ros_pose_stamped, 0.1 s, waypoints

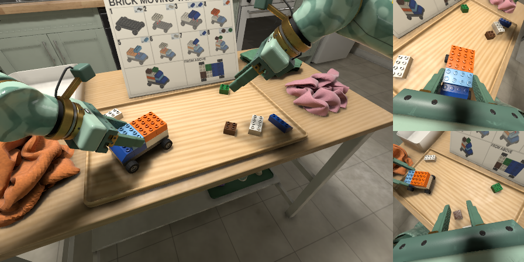R 559 -261 149, 43 44 -79, 71 -71 0, 37. L 552 9 77, 28 -62 -73, -92 -40 0, 63. Base. Head -21 45. Camera 224 -29 379, 66 -25 -71, -35 -94 0
right_pose: {position: {x: 0.5593, y: -0.2607, z: 0.1492}, orientation: {x: -0.874, y: -0.363, z: -0.299, w: 0.126}}
right_gripper: {position: 0.0375}
left_pose: {position: {x: 0.5521, y: 0.0086, z: 0.0768}, orientation: {x: 0.779, y: -0.509, z: 0.306, w: 0.198}}
left_gripper: {position: 0.0626}
base: {forward: 0.0000, left: 0.0000, turn_left: 0.000}
head: {pan: -0.362, tilt: 0.788}

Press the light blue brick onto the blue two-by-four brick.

right_pose: {position: {x: 0.5579, y: -0.2644, z: 0.1472}, orientation: {x: -0.874, y: -0.363, z: -0.298, w: 0.126}}
left_pose: {position: {x: 0.5524, y: 0.0084, z: 0.0748}, orientation: {x: 0.780, y: -0.510, z: 0.305, w: 0.198}}
left_gripper: {position: 0.0485}
base: {forward: -0.0001, left: 0.0004, turn_left: -0.001}
head: {pan: -0.363, tilt: 0.790}
